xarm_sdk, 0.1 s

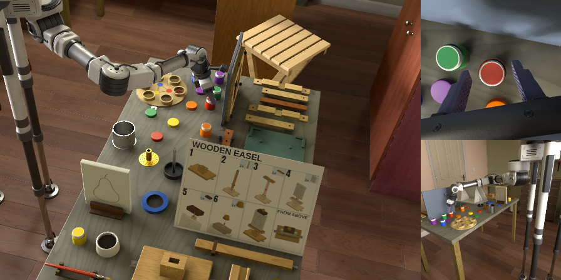R 843 -105 61, 35 0 -94, 0 -100 0, 57. Base. Camera 397 -1685 1452, 20 68 -71, 98 -20 8
arm.set_servo_cartesian([842.6, -105.1, 61.2, 179.7, -20.4, -0.1])
arm.set_gripper_position(444)
base.move(0.0, 0.0, 0.0)

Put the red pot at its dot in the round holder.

arm.set_servo_cartesian([842.6, -105.1, 43.2, 179.7, -20.5, 0.0])
base.move(-0.1, -0.2, 0.0)
